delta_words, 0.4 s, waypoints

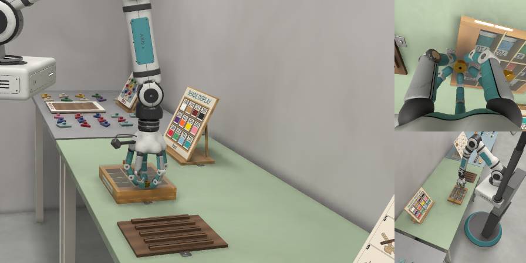R -119 476 1481, 0 100 0, 37 0 93, 36, tips 0 -26 146, 25 -8 146, 16 21 146, -15 21 146, -25 -8 147. Base. Camera 1394, 1 21 98, 100 -6 0

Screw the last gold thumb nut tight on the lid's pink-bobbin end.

R down 1 ccw 50 open 1i500500500m500500500r499501500l499500500 B500500500
